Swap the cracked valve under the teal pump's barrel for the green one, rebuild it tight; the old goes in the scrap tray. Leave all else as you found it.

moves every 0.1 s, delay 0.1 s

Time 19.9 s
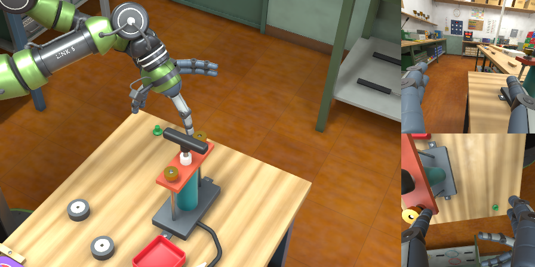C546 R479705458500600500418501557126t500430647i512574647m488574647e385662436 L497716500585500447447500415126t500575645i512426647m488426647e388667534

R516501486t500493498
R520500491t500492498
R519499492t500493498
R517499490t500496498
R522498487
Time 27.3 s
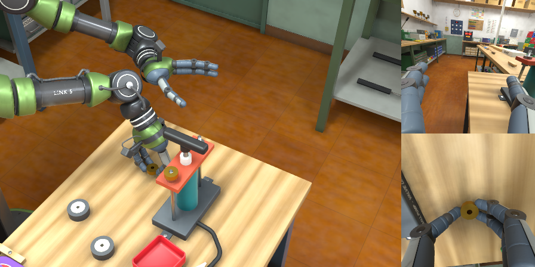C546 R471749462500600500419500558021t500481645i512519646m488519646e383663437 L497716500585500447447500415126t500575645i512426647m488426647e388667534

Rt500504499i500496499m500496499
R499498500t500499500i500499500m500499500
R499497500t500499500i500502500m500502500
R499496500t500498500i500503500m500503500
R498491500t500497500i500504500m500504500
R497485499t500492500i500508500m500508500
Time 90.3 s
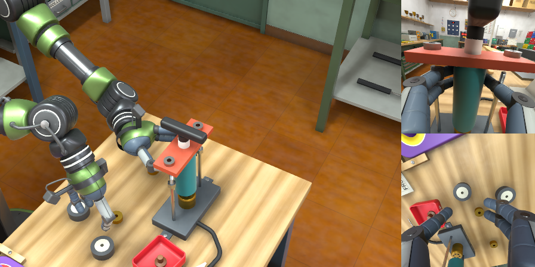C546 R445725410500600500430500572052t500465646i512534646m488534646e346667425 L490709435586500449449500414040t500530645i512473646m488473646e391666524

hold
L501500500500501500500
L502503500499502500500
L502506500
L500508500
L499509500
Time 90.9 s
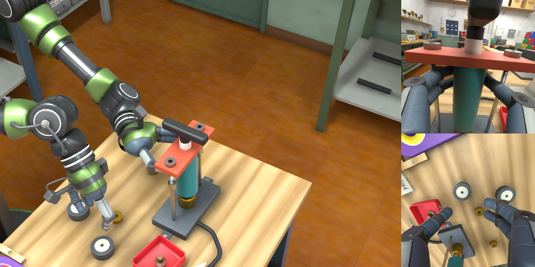C546 R445725410500600500430500572052t500465646i512534646m488534646e346667425 L491711435585500448448500415040t500530645i512473646m488473646e393666523

L500510500
L500509500
L500510501
L500510501
L499510500
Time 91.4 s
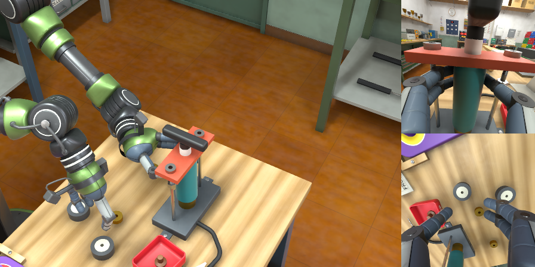C546 R445725410500600500430500572052t500465646i512534646m488534646e346667425 L491716435585500448448500415040t500530645i512473646m488473646e396665521

L499509500
L499511500
L500508500
L500507501
L500507501
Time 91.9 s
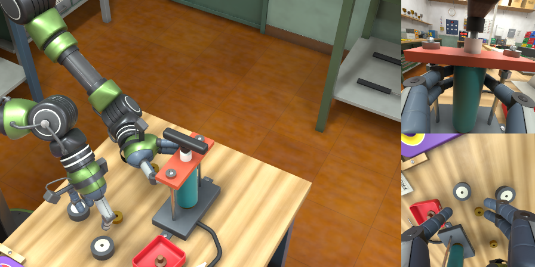C546 R445725410500600500430500572052t500465646i512534646m488534646e346667425 L491720435585499448448500415040t500530645i512473646m488473646e400664518

L500505501
hold
L498501501
hold
hold
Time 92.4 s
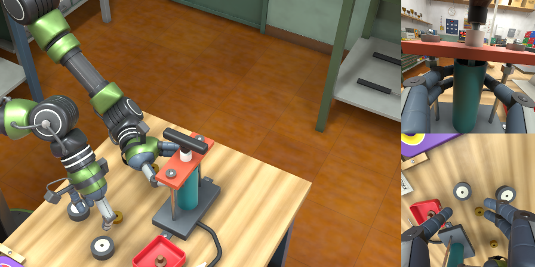C546 R446725410500600500430500572052t500465646i512534646m488534646e346667425 L491722435585500448448499415040t500530645i512473646m488473646e402663517

hold
L499496500
L499493500
L499489500
L499487501
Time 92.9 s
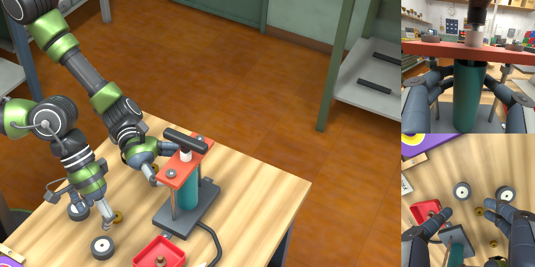C546 R445725410500600500430500572052t500465646i512534646m488534646e346667425 L491721435585500448448499415040t500530645i512473646m488473646e401664517

L500486501
L500489501
L500492500
L500495500
hold
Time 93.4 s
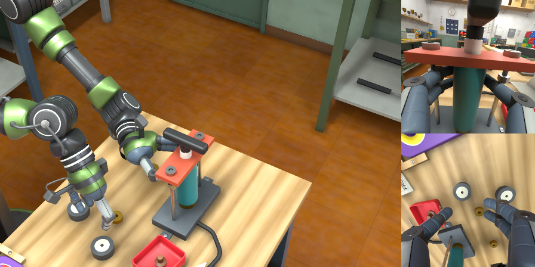C546 R445725410500600500430500572052t500465646i512534646m488534646e346667425 L491717435585500448448499415040t500530645i512473646m488473646e397665520

hold
L500500500
L500503500
L500507500
L500509500
L501508500
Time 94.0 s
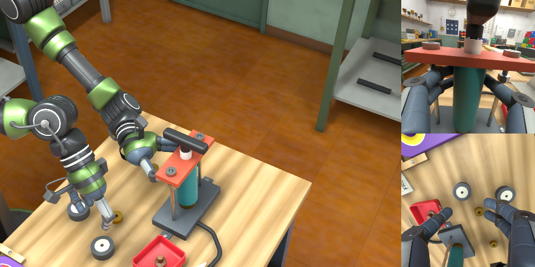C546 R445725410500600500430500572052t500465646i512534646m488534646e346667425 L491718435585500448448500415040t500530645i512473646m488473646e398665519

L501507500
L500505500
L500504500500501501500
hold
hold
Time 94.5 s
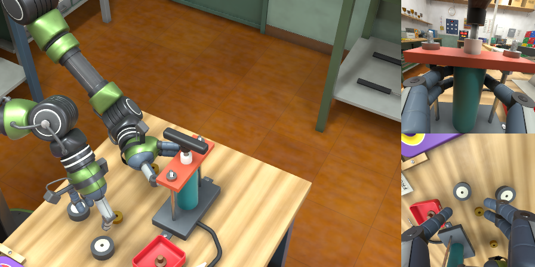C546 R445725410500600500430500572052t500465646i512534646m488534646e346667425 L491722435585500448448500415040t500530645i512473646m488473646e401664517

hold
Rt500505500i500496500m500496500 L499500500t500465485i500528490m500528489
Rt500504499i500498500m500498500 Lt500487497i500510498m500510498
Rt500510498i500493499m500493499 Lt500501500i500499500m500499500
Rt500503499i500498500m500498500 L498499501t500502500i500498500m500498500
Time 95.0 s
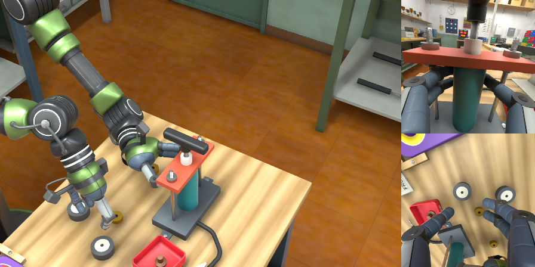C546 R445725410500600500430500572046t500469645i512532646m488532647e346667425 L491722435585500447447499415042t500531645i512472646m488471646e402663516

Rt500509498i500493499m500493499 L494498504t500503500i500498500m500498500
R499500501500499500500t500498501i500500501m500500501 L487499508t500504500i500497500m500497500
R500502505t500497501 L476500514t500507500i500492500m500492500
R502506511500498500500 L468500520
R507513521500495500500i500501500m500501500 L466499530t500503501
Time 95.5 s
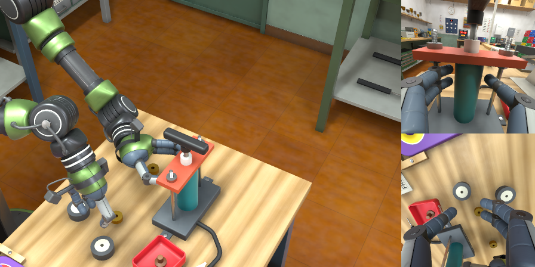C546 R446725411500600500430500571040t500471645i512528647m488528647e346667425 L486722437585501447447499415054t500537645i512466646m488466646e397665520

R511520529500491500500 L472497539m500498501
R513526534500488500500 L490495549
R513527534500488500500 L508494555
R510523527500491500500 L522493559
R507516518 L526493559
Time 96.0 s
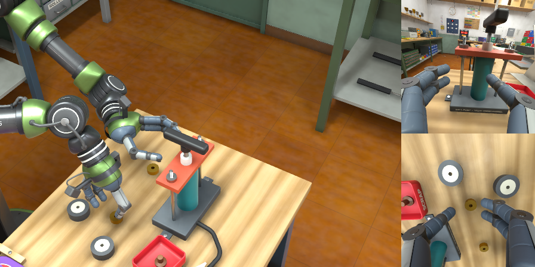C546 R450735423500600499420500561042t500470645i512529647m488529647e351667424 L481721456585500447447499415060t500539646i512462646m488462647e382667531

R503509509501498499500 L527492560
R500503504 L527492560
L527492560
R498499500500500500500 L526492559
R499499500 L525493555
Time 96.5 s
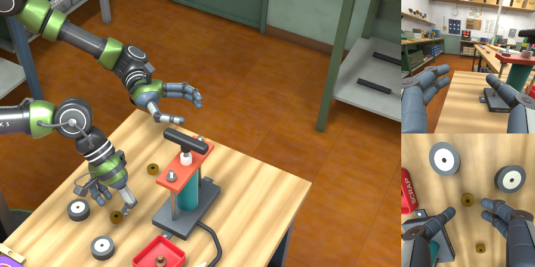C546 R452738427500600500419500558042t500470645i512529647m488529647e353667424 L493717483585500447447499415060t500539646i512462646m488462647e384667532

L523493549
L517495537
L511496525
L505498513
hold
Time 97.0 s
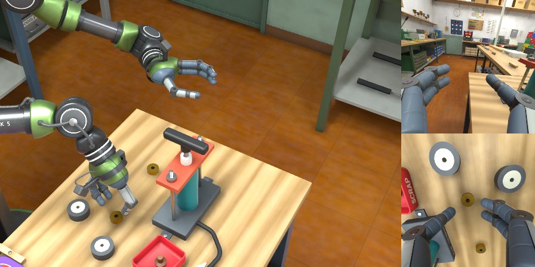C546 R452738427500600500419500558042t500470645i512529647m488529647e353667424 L501716500585500447447499415060t500539646i512462646m488462647e392667534

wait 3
L499499500
hold
R500500499
hold
hold
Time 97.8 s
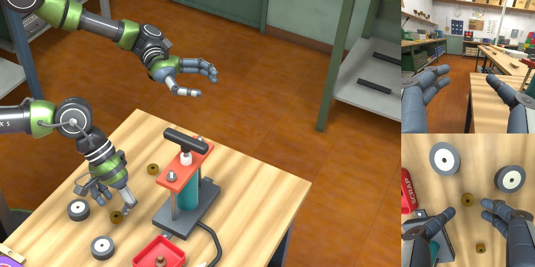C546 R452738426500600500419500558042t500470645i512529647m488529647e353667424 L501715501585500447447499415060t500539646i512462646m488462647e393666534

hold
R499504499
R498510499
R498518499
R498523499
R499523499
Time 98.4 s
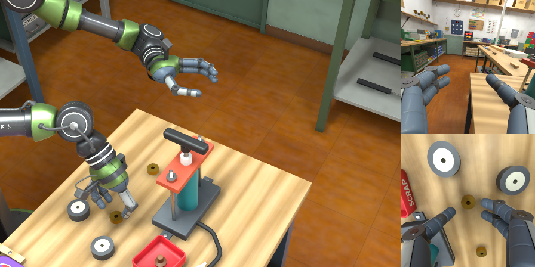C546 R452741426500600500419500558042t500470645i512529647m488529647e354667424 L501715501585500447447499415060t500539646i512462646m488462647e393666534

R498518499
R498510499
hold
hold
R499500500
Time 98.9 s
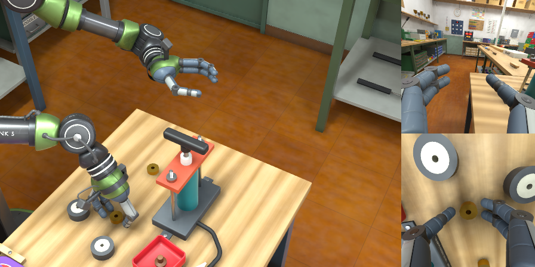C546 R452748426500600500419500558042t500470645i512529647m488529647e355667424 L501715501585500447447499415060t500539646i512462646m488462647e393666534

hold
Rt500504500i500496500m500496500
Rt500512500i500488500m500488500
Ri500488500m500488500
Rt500501500i500499500m500498500
Rt500507498i500494498m500494498
Rt500512496i500491497m500491497
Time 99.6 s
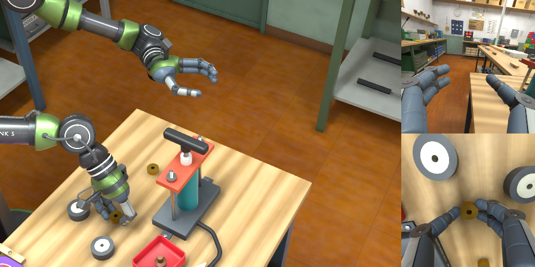C546 R452748426500600500419500558024t500479646i512520647m488520647e356667424 L501715501585500447447499415060t500539646i512462646m488462647e393666534

R499498500t500517494i500486496m500487496
R499493500
R499486500m500487496
R499475500
R500463499i500488496
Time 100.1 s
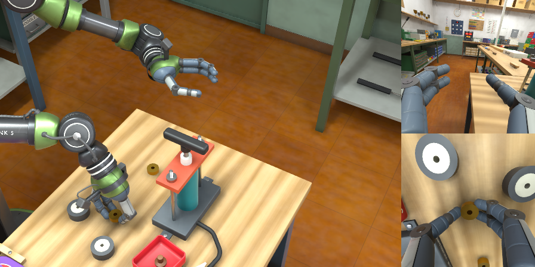C546 R452747426500600500419500558020t500482645i512519646m488519646e355667424 L501715501585500447447499415060t500539646i512462646m488462647e393666534

R502449499
R506438498
R511432498
R517430497
R525432497
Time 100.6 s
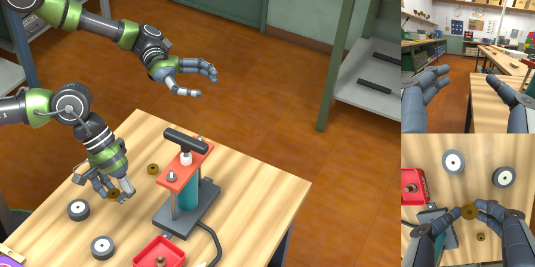C546 R454725425500600500419500558020t500482645i512519646m488519646e353667424 L501715501585500447447499415060t500539646i512462646m488462647e393666534

R534436496
R546447495
R554459494
R555477495
R550492496
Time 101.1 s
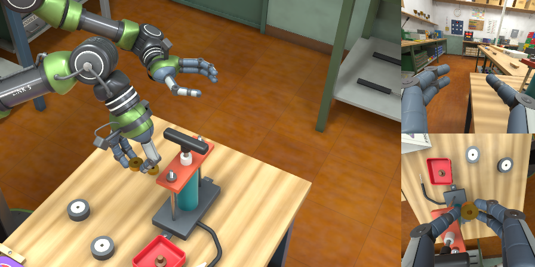C546 R470699423500600500419500558020t500482645i512519646m488519646e373666426 L501715501585500447447499415060t500539646i512462646m488462647e393666534

R535504497
R520508498
R507507499
hold
hold
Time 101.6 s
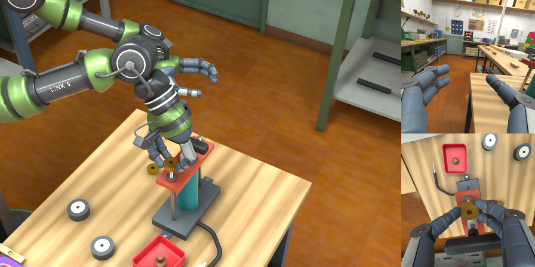C546 R485700422499600500419500558020t500482645i512519646m488519646e387663426 L502715501585500447447499415060t500539646i512462646m488462647e392667534

hold
hold
hold
R498501499
R498502499
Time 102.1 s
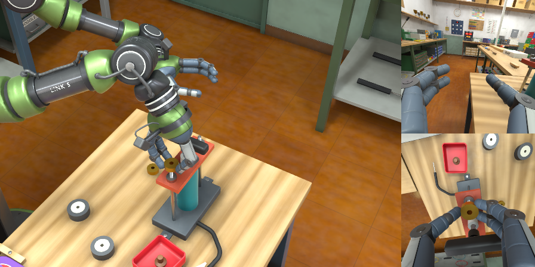C546 R485700422500600500419500558020t500482645i512519646m488519646e386663426 L501715501585500447447499415060t500539646i512462646m488462647e393666534

R498503499
R498503499
R498503499
R499503500
R499503500
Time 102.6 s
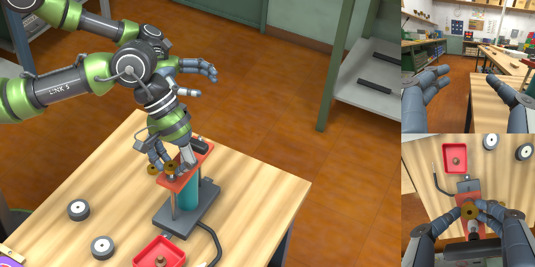C546 R485702422500600500419500558020t500482645i512519646m488519646e386663426 L501715501585500447447499415060t500539646i512462646m488462647e393666534

R499504500
R499504500
R499504500
R499503500
R499503500
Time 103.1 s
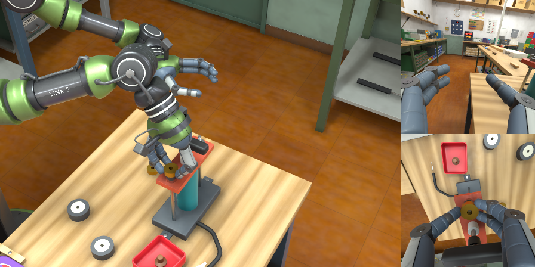C546 R485704422500600500419500558020t500482645i512519646m488519646e386663426 L501715501585500447447499415060t500539646i512462646m488462647e393666534

R499502500
hold
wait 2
R499500501t500507498i500494498m500494498
R498500502t500501500i500499500m500499500
R496500503t500498500i500502500m500502500
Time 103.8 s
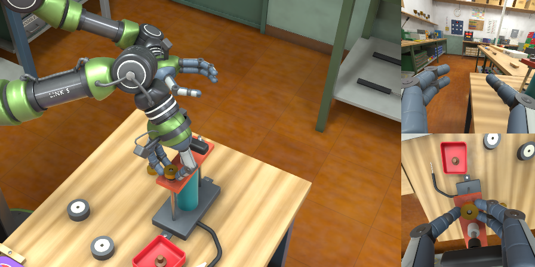C546 R485704422500600500419500558021t500481645i512519646m488519646e385663426 L501715501585500447447499415060t500539646i512462646m488462647e393666534

R494500505t500498500i500503500m500503500
R492500506t500497499i500504500m500504500
R489500508t500494499i500508500m500508500
R488500509t500485499i500516500m500516500
R487501509t500476499i500523500m500523500
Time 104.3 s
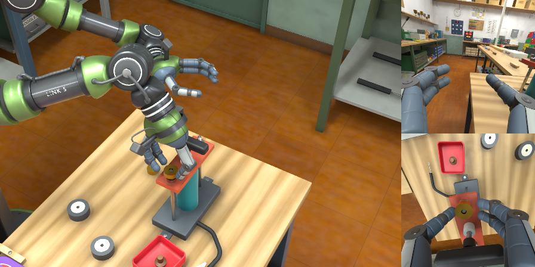C546 R483704424500600500419500558038t500470645i512524646m488525646e384664427 L502715501585500447447499415060t500539646i512462646m488462647e393666534

R488501509t500468497i500527500m500527500
R488500508t500462495i500529500m500529500
R489500508t500472499i500529500m500529500
R489500507t500487502
R490500507t500496503i500514499m500514499
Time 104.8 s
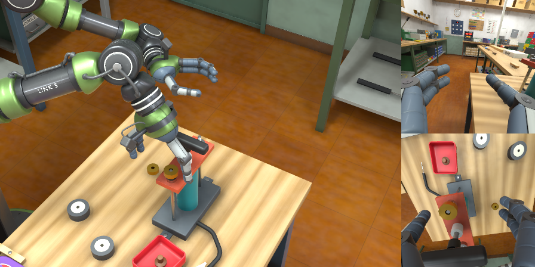C546 R478705428500600500419500558122t500425643i512564647m488565647e379665427 L501715501585500447447499415060t500539646i512462646m488462647e393666534

R489500507t500501502
R489500507
R489500505
R488499500
R485500494
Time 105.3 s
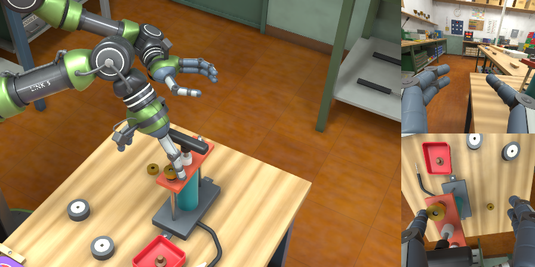C546 R474705431500600500419500558126t500423644i512574646m488574646e376665427 L501715501585500447447499415060t500539646i512462646m488462647e393666534

R480500494
R478500498t500505503
R478500506t500507503
R482499513t500510505
R489499520t500513506
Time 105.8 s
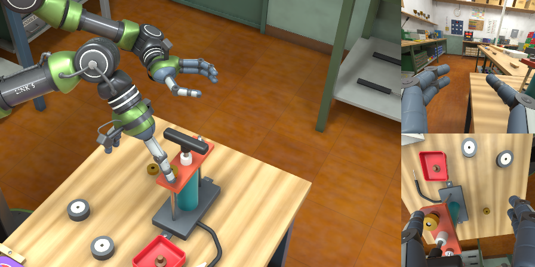C546 R467705429500600500419501559126t500418642i512574646m488574646e369667426 L501715501585500447447499415060t500539646i512462646m488462647e393666534

R498499524t500513505
R508500523t500509503
R516501521t500506502
R520502511t500499500
R519500502t500495498
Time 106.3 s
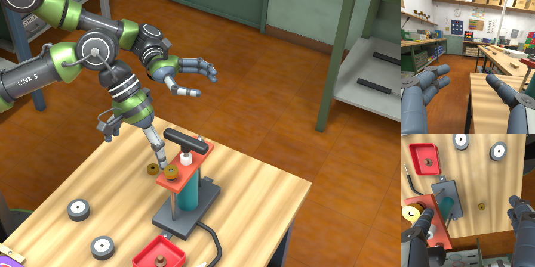C546 R468705438500600499419500559125t500432648i512574646m488574646e370666428 L501715502585500448448499415060t500539646i512462646m488462647e393666534

R516500492t500493497
R511499486t500495498
R505500482t500496498
R499500480t500495498
R491500479t500496499
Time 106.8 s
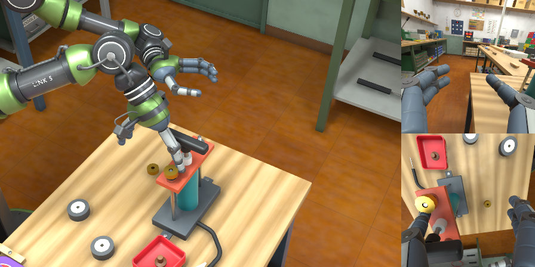C546 R474705434500600500418500557126t500425645i512574646m488574646e376665428 L501715502585500447447499415060t500539646i512462646m488462647e393667534

R484500482
R479500489
R478500497t500505502
R479500506t500507503
R483500514t500509504
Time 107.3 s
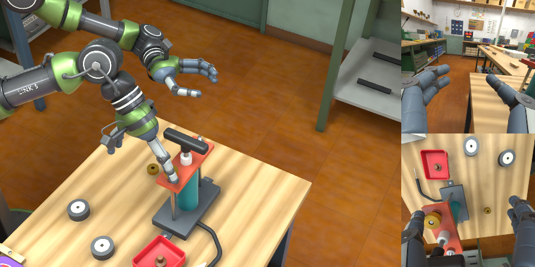C546 R468705429500600500419500558126t500418642i512574646m488574646e371666426 L501715501585500447447499415060t500539646i512462646m488462647e393666534

R489500520t500511505
R497499524t500512505
R507499524t500510504
R516500523t500508503
R522502515
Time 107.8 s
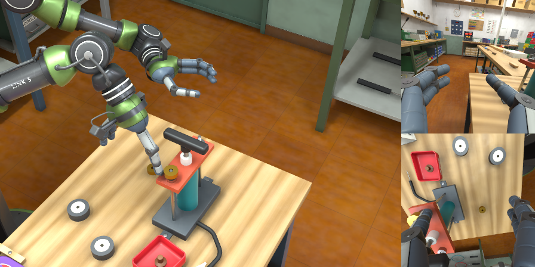C546 R465705435501600499421501561126t500431648i512574646m488574646e368667427 L501715501585500447447500415060t500539646i512462646m488462647e393666534

R521501504t500498499
R517500493t500495498
R511500486t500494498
R504500481t500495498
R498500480t500495498
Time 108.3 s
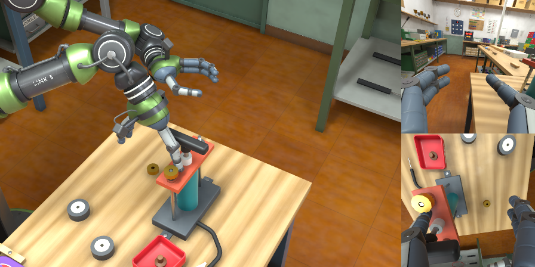C546 R474706436500600500419500558126t500428647i512574646m488574646e376665428 L502716501585500447447499415060t500539646i512462646m488462647e393666535

R491500480
R484500483
R479500490
R477500497t500504502
R478500506t500507503
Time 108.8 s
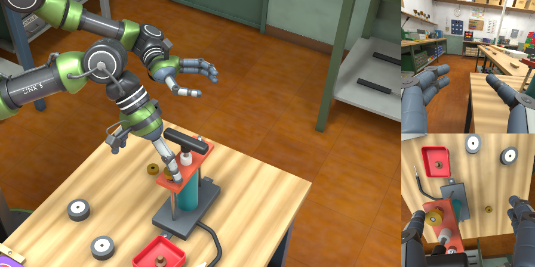C546 R470705429500600500418500558126t500418642i512574646m488574646e372666427 L502716501585500447447499415060t500539646i512462646m488462647e393666534

R482499514t500509504
R489499520t500511505
R497499524t500512505
R507500524t500509504
R516500523t500508504
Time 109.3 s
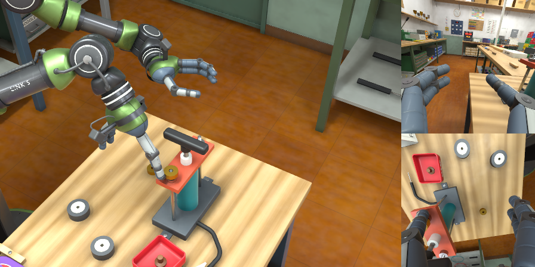C546 R464705433500600499421501561126t500426646i512574646m488574646e368667426 L501715500585500447447500415060t500539646i512462646m488462647e393666534

R521502514
R520501504t500499500
R516500493t500495498
R511500486t500494497
R505500481t500494497
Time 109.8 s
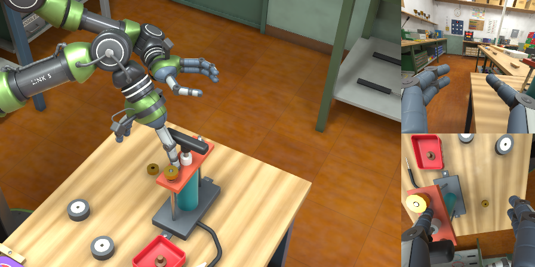C546 R473706437500600500419500558126t500430648i512574646m488574646e375666429 L502716502585500447447499415060t500539646i512462646m488462647e393666535

R500500480
R497500484t500495498
hold
R496500496
Rt500502501
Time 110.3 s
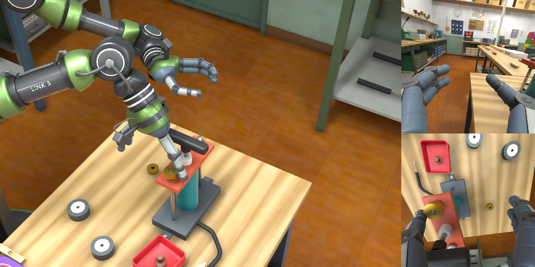C546 R474706431500600500418500558126t500421644i512574646m488574646e376666427 L501715501585500447447499415060t500539646i512462646m488462647e393666534

Rt500503501
R497500499t500504502
R492500496t500505502
R486499492
R481499494t500506503
